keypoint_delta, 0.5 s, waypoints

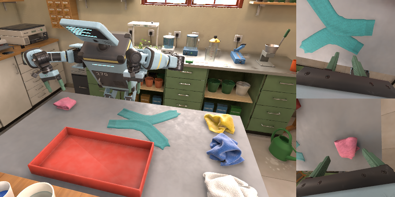R -573 546 1034, 24 97 -8, -93 26 25, 100. L -70 497 941, 1 100 0, -98 1 22, 41. Base. Camera 1476, 1 50 86, 100 -2 0

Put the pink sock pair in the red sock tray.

R552514489457538517427478514 L500500501 B500500500
